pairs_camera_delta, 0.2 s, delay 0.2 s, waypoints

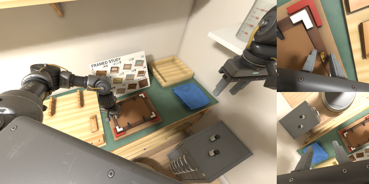R 296 -2 392, 0 62 79, -100 7 -5, 50. L -165 162 767, 0 61 79, -98 -17 13, 32. Base. Head 20 52. Camera 769, 0 -62 -79

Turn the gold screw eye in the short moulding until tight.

R: position x=+0 y=+0 z=+0 rotation rx=+0.0 ry=+0.2 rz=-0.1 | L: position x=+0 y=+0 z=-1 rotation rx=+0.0 ry=-0.5 rz=-0.7 grip=-32 | base forward=+0 left=+0 turn_left=+0.0 | head pan=-0.1 tilt=+0.0
